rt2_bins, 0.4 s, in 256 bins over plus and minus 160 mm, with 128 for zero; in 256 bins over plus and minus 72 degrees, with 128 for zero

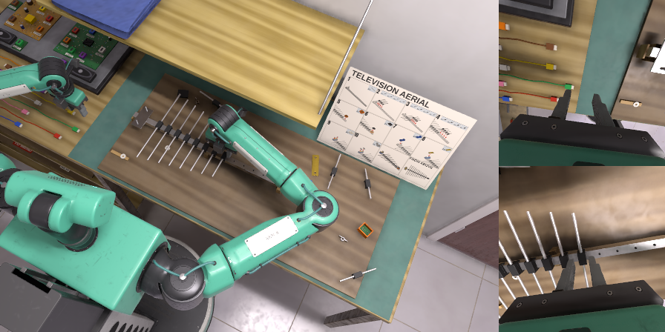R 520 -116 88, -1 0 -100, 0 -100 0, 26. L 412 383 121, 1 0 -100, 1 -100 0, 40. Base. Camera 8 -413 1343, 37 15 -92, 45 -89 4

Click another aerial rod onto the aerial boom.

0 129 129 128 128 128 130 195 128 128 128 128 128 128 162 128 128 128
